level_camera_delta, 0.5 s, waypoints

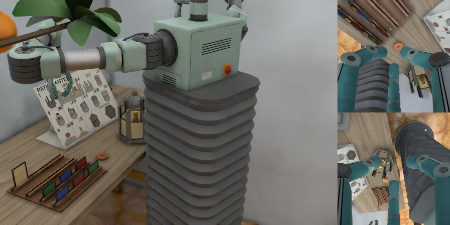R 71 346 1681, 0 100 0, 40 0 -92, 44, tips 0 -30 147, 26 15 147, -26 15 146. L -407 530 1275, 1 100 0, -74 0 67, 24, tips 0 20 146, 18 -10 146, -18 -10 146. Base. Camera 854, 1 43 90, 100 -1 0

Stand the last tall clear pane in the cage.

R500500500500500500501t500500499i500500500m500500500 L379618364500468501499t500499500i500500500m500500500 B500500500
